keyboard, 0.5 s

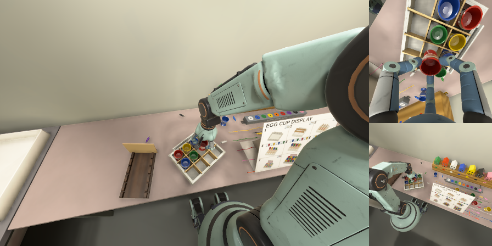R 94 546 286, 1 100 0, -50 0 87, 39, tips 0 -27 146, 25 14 146, -23 13 146. Base. Camera 685, 0 80 60, 100 0 0

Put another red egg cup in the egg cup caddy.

> d1 f32 w1 x15 index 0 1 0
